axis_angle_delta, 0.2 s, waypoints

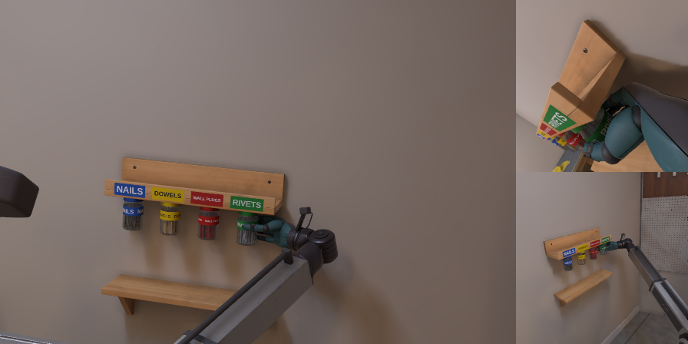R 756 -140 1131, -15 99 0, 99 15 0, 51, tips 16 11 123, 21 78 123, 4 77 124, -13 78 119, -27 75 107. Base. Camera -980 -524 1588, 96 20 -17, 22 -97 7

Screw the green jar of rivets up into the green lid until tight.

position: 0.0 -0.1 0.0; rotation: 0.36 0.85 -0.39 0.4; gripper: 5.1; thumb: 0.0 0.0 0.0; index: 0.0 0.0 0.0; middle: 0.0 0.1 0.0; ring: 0.1 0.1 0.0; little: 0.0 0.1 0.0
base: 0.0 0.1 0.0
